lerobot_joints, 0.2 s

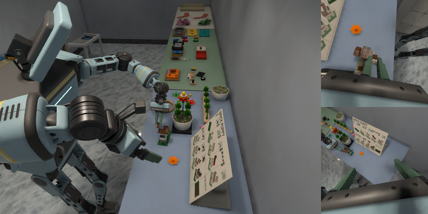R joints -15 142 34 89 -31 55 -24, 531 -245 1316, 40 41 -82, 71 -70 0, 110. L joints 86 56 -94 88 -65 60 -74, 474 259 920, -4 -55 -83, -100 6 0, 15. Torso joints 503. Base. Camera 645 -604 1753, -14 76 -63, 99 15 -3
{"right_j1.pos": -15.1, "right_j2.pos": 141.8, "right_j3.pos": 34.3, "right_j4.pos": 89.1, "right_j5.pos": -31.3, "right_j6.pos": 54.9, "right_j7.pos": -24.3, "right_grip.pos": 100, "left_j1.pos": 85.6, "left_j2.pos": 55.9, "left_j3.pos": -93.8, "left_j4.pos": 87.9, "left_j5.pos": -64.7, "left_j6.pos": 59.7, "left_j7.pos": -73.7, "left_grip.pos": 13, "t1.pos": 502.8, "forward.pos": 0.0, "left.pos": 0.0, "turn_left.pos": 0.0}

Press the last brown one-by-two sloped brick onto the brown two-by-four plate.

{"right_j1.pos": -15.0, "right_j2.pos": 141.8, "right_j3.pos": 34.3, "right_j4.pos": 89.1, "right_j5.pos": -31.2, "right_j6.pos": 54.9, "right_j7.pos": -24.3, "right_grip.pos": 100, "left_j1.pos": 85.2, "left_j2.pos": 53.8, "left_j3.pos": -93.5, "left_j4.pos": 85.5, "left_j5.pos": -64.2, "left_j6.pos": 61.0, "left_j7.pos": -76.3, "left_grip.pos": 0, "t1.pos": 502.8, "forward.pos": 0.1, "left.pos": 0.2, "turn_left.pos": 0.0}
